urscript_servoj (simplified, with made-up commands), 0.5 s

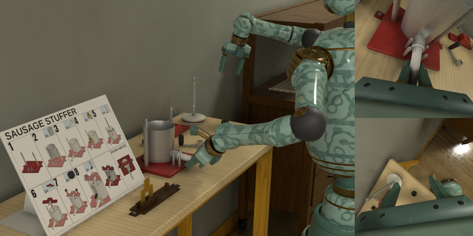R joints 93 11 -71 63 -143 109 38, 630 -51 196, 23 13 -96, -39 -90 -21, 71. L joints 116 132 -139 126 -140 25 30, 320 491 25, 77 1 -64, 25 -93 28, 19. Torso joints 328. Base. Camera -857 1685 727, 69 -66 -31, -69 -72 0
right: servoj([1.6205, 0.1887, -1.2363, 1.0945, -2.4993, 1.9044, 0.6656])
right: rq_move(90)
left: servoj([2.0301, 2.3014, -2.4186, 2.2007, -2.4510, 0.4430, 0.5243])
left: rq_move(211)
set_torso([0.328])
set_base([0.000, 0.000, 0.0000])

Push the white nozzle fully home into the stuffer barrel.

right: servoj([1.6204, 0.1863, -1.2362, 1.0886, -2.4986, 1.9029, 0.6630])
left: servoj([2.0478, 2.2915, -2.4276, 2.1923, -2.4566, 0.4505, 0.5283])
left: rq_move(255)
set_base([0.000, 0.000, -0.0002])
